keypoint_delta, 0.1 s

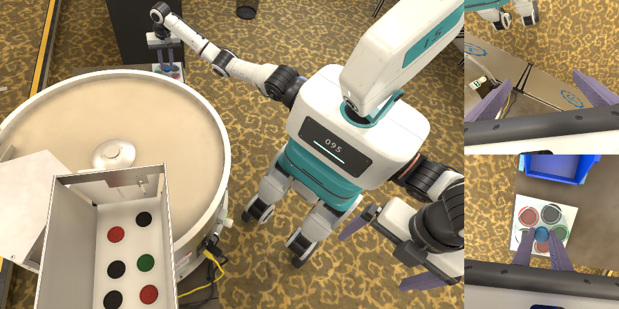R -207 927 1030, 0 100 0, -97 0 -25, 29. L 336 576 137, 0 100 0, 74 0 -67, 128. Base. Camera 975, 8 84 53, 100 -9 0

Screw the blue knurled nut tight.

R500503500473501483527501517 L499500500 B500500500
